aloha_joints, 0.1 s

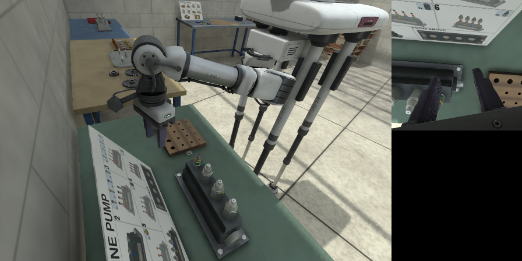R joints -56 106 80 71 78 105 147, 802 193 244, 0 0 -100, 26 -96 0, 44. Torso joints 584. Base. Camera 921 565 596, -43 -64 -64, -86 50 8
[-0.979, 1.851, 1.392, 1.236, 1.357, 1.824, 2.565, 0.40, 0.584, 0.000, 0.000, 0.000]

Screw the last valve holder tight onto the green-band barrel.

[-0.985, 1.852, 1.388, 1.242, 1.355, 1.824, 2.564, 0.40, 0.584, 0.037, -0.014, -0.035]
